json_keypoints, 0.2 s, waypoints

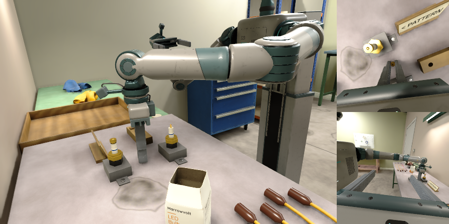R 456 -135 291, -11 99 -10, 99 10 -8, 128. L 750 353 15, 0 -1 -100, -9 -100 1, 15. Camera 834 904 333, -28 -90 -32, -95 31 -5
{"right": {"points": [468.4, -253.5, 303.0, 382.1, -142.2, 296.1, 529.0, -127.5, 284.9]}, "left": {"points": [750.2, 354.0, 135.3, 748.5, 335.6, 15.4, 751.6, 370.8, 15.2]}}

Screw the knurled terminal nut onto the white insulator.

{"right": {"points": [468.4, -253.5, 303.0, 382.2, -142.2, 296.1, 529.0, -127.5, 285.0]}, "left": {"points": [747.4, 354.1, 168.1, 750.8, 338.2, 48.2, 743.9, 368.3, 48.0]}}
